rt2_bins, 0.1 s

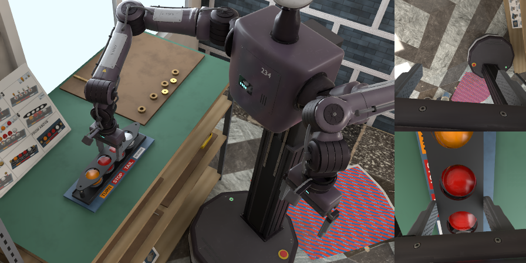R 497 -275 82, 0 0 -100, 41 -91 0, 66. L 340 383 409, 0 0 -100, 0 -100 0, 110. Base. Camera 889 632 1247, -44 -51 -74, -79 61 5

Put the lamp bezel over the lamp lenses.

0 128 128 128 128 128 128 125 128 128 128 128 128 128 0 128 128 128
